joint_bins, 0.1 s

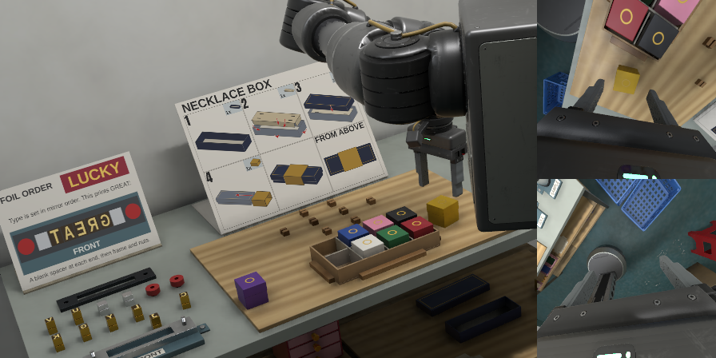R joints -31 134 41 114 -73 33 147, 445 -389 381, 0 0 -100, 0 -100 0, 110. L joints 92 29 -113 101 -68 -3 119, 507 223 91, 0 0 -100, 67 74 0, 75. Torso joints 780. Base. Camera -1021 213 832, 89 20 -41, 15 -98 -16

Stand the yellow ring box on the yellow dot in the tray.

128 128 128 128 128 128 128 255 127 127 128 127 129 127 127 173 128 128 128 128
